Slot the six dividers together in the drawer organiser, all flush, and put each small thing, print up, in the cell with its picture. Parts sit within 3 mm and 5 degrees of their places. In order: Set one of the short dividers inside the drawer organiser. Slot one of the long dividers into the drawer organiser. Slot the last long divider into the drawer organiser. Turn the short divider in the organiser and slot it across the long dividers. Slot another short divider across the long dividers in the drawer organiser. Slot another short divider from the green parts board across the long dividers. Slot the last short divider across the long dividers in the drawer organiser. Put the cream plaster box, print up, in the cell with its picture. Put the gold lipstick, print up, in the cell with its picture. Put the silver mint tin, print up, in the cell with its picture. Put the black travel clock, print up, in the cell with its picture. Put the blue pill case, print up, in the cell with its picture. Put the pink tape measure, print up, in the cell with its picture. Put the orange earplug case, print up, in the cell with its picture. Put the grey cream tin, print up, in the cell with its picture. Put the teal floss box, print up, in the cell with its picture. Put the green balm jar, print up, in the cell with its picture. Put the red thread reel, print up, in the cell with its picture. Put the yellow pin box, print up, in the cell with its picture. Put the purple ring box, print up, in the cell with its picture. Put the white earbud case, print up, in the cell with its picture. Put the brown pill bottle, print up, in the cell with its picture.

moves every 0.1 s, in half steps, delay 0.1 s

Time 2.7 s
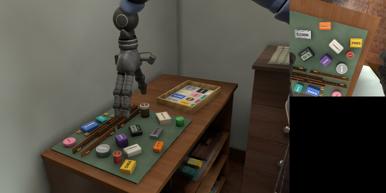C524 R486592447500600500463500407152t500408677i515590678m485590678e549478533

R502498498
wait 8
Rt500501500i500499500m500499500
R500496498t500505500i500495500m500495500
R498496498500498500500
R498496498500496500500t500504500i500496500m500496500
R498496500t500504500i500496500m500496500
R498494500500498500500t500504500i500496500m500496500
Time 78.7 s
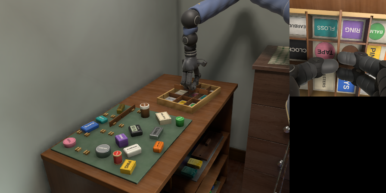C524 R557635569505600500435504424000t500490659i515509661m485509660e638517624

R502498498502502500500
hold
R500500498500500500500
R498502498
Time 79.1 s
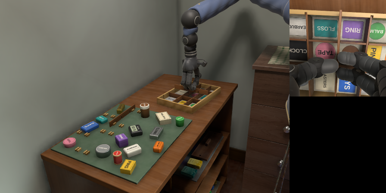C524 R557636569506600501434504425000t500490659i515509661m485509660e638517624

R498502498
R498500498502500502500
hold
R500498498502500502500
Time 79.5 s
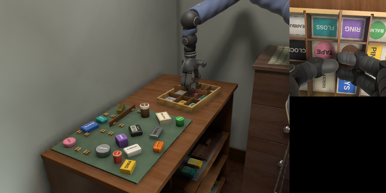C524 R556636569505600501434504425000t500490659i515509661m485509660e637517624

R502500498
hold
R502498500500498502500
hold
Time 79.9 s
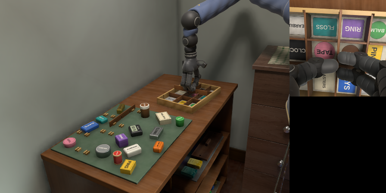C524 R556637569505600502434504425000t500489659i515509661m485509660e637517624

R502498500i500492494
R502498500502498500500
R500498498502500500500
R497498496
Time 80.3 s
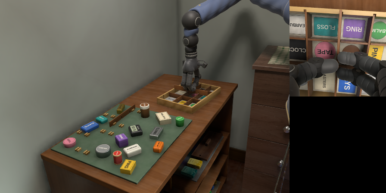C524 R557637570504600502435504424000t500489659i515509660m485509660e638517624

R497498496500502502500
R499498496500502502500
R502500498
R502500498502500502500
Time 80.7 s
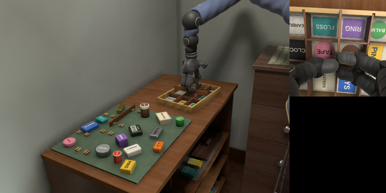C524 R556637569503600502434504425000t500489659i515509660m485509660e638518624

hold
hold
R501498496
R501502496
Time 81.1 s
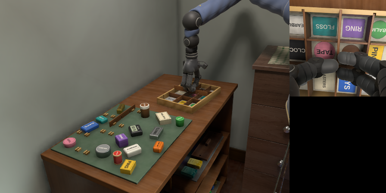C524 R557637569503600503434504425000t500489659i515509660m485509660e638518624

R502506498
R502508498
R502508498
R502508498
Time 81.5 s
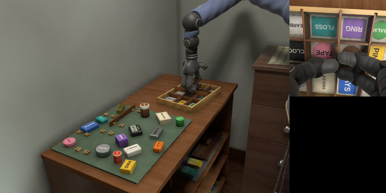C524 R557639569503600503434504425000t500489659i515509660m485509660e637519624

R502508498
R502508498
R500508498e498504500
R502508498e500500500
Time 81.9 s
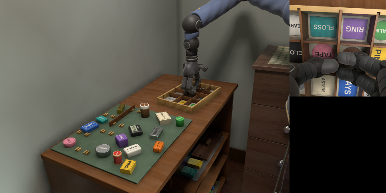C524 R557641569503600503434504425000t500489659i515509660m485509660e637520625

R502508498e502504502
hold
hold
hold
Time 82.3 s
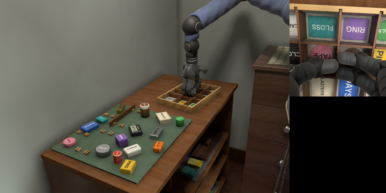C524 R557643569503600503434504425000t500489659i515509660m485509660e636520624

hold
hold
R502498498
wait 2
Rt500504498i500496498m500497499
Rt500500499i500499500m500499500
Rt500498500i500502500m500502500
Rt500497500i500503500m500503500
Rt500497500i500504500
Rm500503500
hold
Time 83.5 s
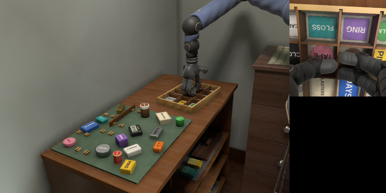C524 R557644569503600503434504425002t500487659i515511660m485511660e636520624

Rm500501500
R499492496500498500500
R495484495500496500500
R480466487500488500500
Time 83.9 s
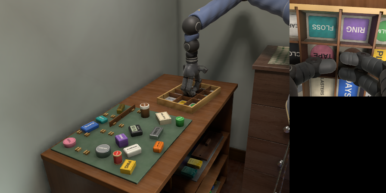C524 R557643569503600503435504424004t500486658i515513660m485513660e636520624

R456448476500476500500
R424446460500458500500
R395462446498442500500e400464462
R378482439498432500500e382470452
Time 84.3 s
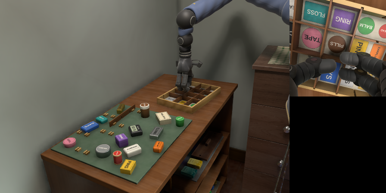C524 R545634563502600503454504411004t500486658i515513660m485513660e628514621

R370492436498428502500e379476445
R369496434498426502500e382484440
R369496434496426503500e385486433
R371496433498426500500
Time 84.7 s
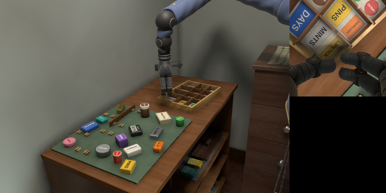C524 R517632550500600502505502400004t500486658i515513660m485513660e601508609

R369496434498426500500
R369496432498426502500
R369498434498426502500e398496409
R382504440498432502500e406498408
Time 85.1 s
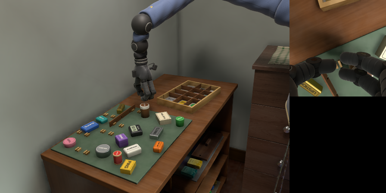C524 R489632537500600501556500417004t500486658i515513660m485513660e577505592

R398512448498442502500e419506417
R426516464498458502500
R459514482500476502500
R483508492500490502500
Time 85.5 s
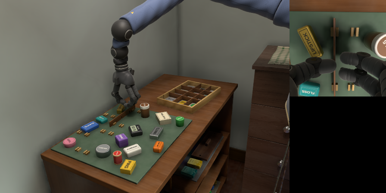C524 R470635527501600500583499444004t500486658i515513660m485513660e560505574

hold
R502498500500500502500
R502498500
hold
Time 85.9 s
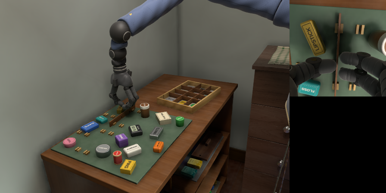C524 R468636527500600500585500447004t500486658i515513660m485513660e558506572

R502504498
R502510498
R502518498
R500522498500500502500
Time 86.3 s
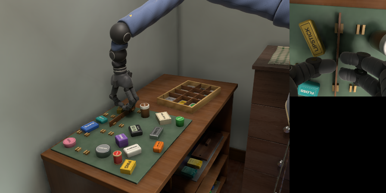C524 R468638527500600500584500446004t500486658i515513660m485513660e558507573

R500522498
R502516500
R502508498
R502502498
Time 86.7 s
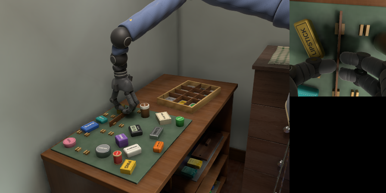C524 R468643527499600500584500446004t500486658i515513660m485513660e557510573

hold
hold
Rt500504500i500496500m500496500
Rt500505500i500495500m500495500
Ri500495500m500495500
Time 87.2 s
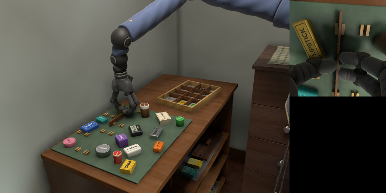C524 R468643527499600500584501446001t500488658i515511660m485511660e557510573

Rt500500499i500499499m500499499
R502496498t500503498i500497498m500497498
R502488498t500506496i500495497m500495497
R502474498500502500500t500508495i500494496m500494496
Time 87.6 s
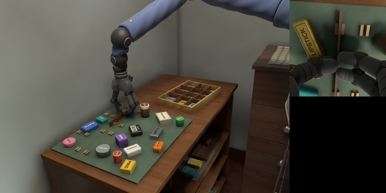C524 R468643527499600500584501446000t500489658i515509660m485509660e557510573

R510450501500506500500
R525434505500516500500t500508495i500493496m500493496
R561442516500540500500e547476544
R597464529502566498500e566492569
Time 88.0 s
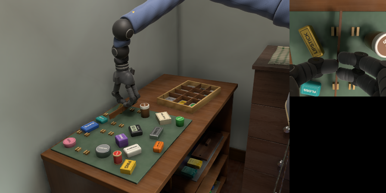C524 R472632528499600500579501439000t500489658i515509660m485509660e561506576

R620484537502582498500e579510584
R629496538500590498500e585518587
R633500540499594496500e591524586
R635500539499594496500e594524580
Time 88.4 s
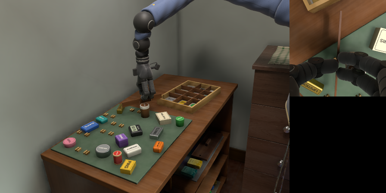C524 R497630536499600500530501405000t500489658i515509660m485509660e578505592

R637500539499594494500
R635500539499592496500
R627508539499588496500e604534566
R614516534499578496500e594530553
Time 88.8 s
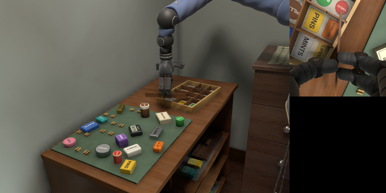C524 R525630545500600499464499407000t500489658i515509660m485509660e600510609

R580518521499554496500
R542516510499528496500
R512510500499510496500
hold
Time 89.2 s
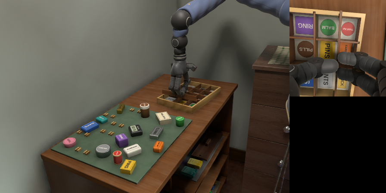C524 R539634549502600498435500424000t500489658i515509660m485509660e615515617

R502498498
hold
hold
hold
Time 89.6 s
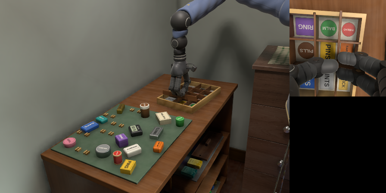C524 R540634549503600498435500424000t500489658i515509660m485509660e615515617

R499498496504500497500e484490490
R499500496507498495500e471476482
R499500496505498495500e475474481
R502502498
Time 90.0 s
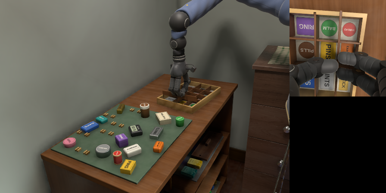C524 R539635549505600501436504423000t500489658i515509660m485509660e611512615

R502500500500502498500e497492496
R504500499
R502498498500502500500
hold
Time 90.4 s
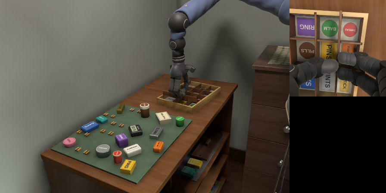C524 R540635549506600500435504424000t500489658i515509660m485509660e610509614

R502498498
R502500498500502500500
R500500498500500500500
R498500498
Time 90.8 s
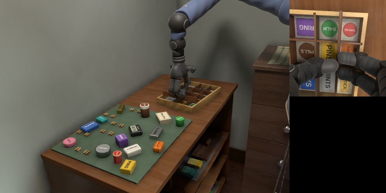C524 R540636549506600500434504425000t500489659i515509660m485509660e610510614

R498500498
R500502498502500502500
hold
R500500498502500502500
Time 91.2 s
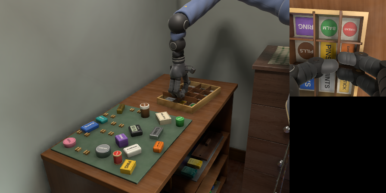C524 R539636549505600501435504424000t500489659i515509660m485509660e609510614

hold
R500500500
R502500500500498502500
R502498500
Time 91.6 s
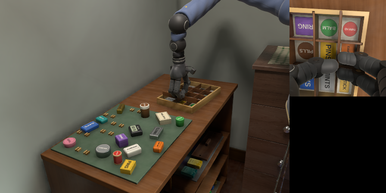C524 R539637549505600502435505424000t500489659i515509660m485509660e609510613

R502498500
R502498500502498500500
R502498498502500500500
R499498496
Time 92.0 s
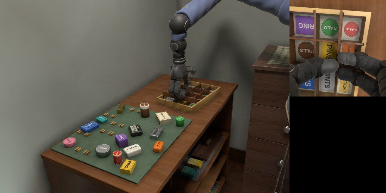C524 R539637549504600502436505424000t500489659i515509660m485509660e610510614

R499498494500502502500
hold
R501498496
R504500497502500502500
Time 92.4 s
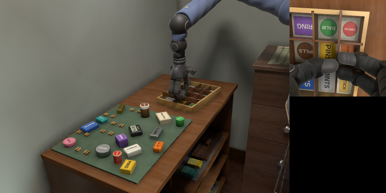C524 R539637549504600502435504424000t500489659i515509660m485509660e609510614

hold
hold
hold
R502500498495500505500
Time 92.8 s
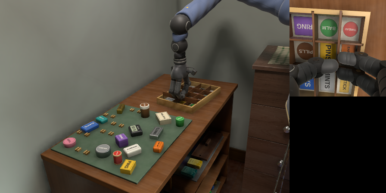C524 R539637549503600503435504424000t500489659i515509660m485509660e609510614

R500504500488500512500
R502508502486500512500
R502508500491500507500
R499508496
